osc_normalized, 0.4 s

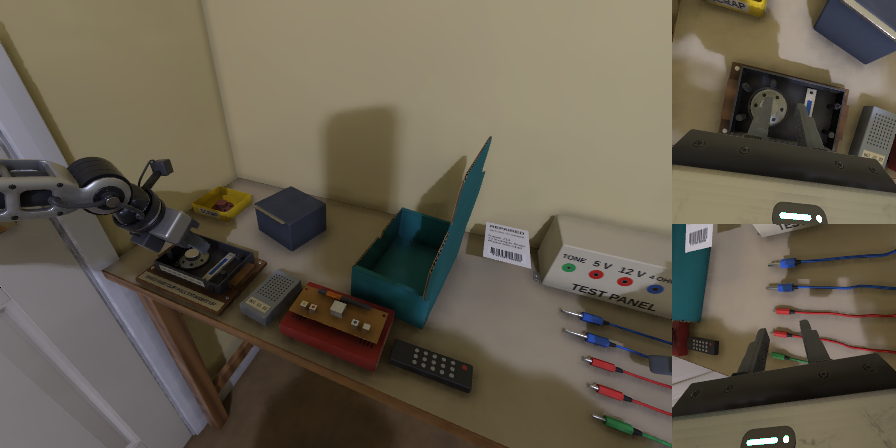R 479 -246 84, 43 42 -80, 34 -90 -28, 42. L 414 483 63, 51 2 -86, 3 -100 0, 30. Base. Head 26 36. Camera 119 38 445, 73 36 -59, 44 -90 0

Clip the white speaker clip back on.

[0.000, 0.000, 0.000, 0.000, 0.000, 0.000, 0.24, 0.020, -0.231, -0.106, 0.000, 0.000, 0.000, 0.46, 0.000, 0.000, 0.000, 0.000, 0.000]
